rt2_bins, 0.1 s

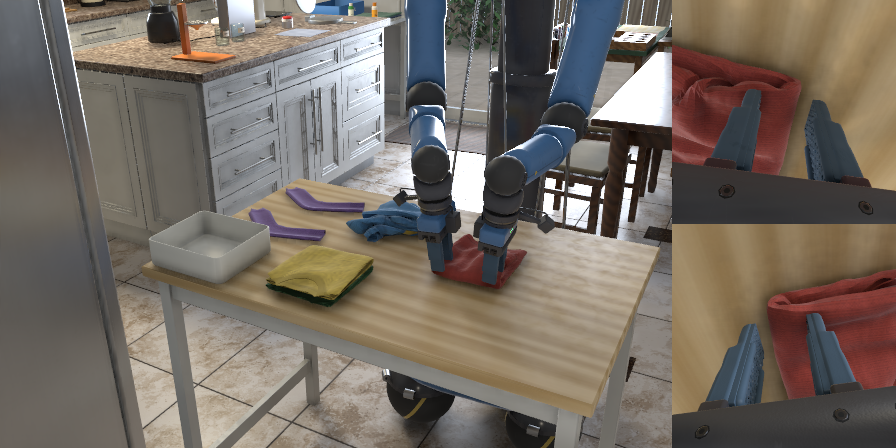R 559 19 821, -12 9 -99, -99 4 12, 36. L 564 132 822, -13 -8 -99, 99 -4 -12, 37. Base. Camera 1814 457 1505, -80 -44 -41, -47 88 -3

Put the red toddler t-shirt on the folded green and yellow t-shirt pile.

0 128 128 125 128 128 128 157 127 128 125 128 128 128 154 128 128 128
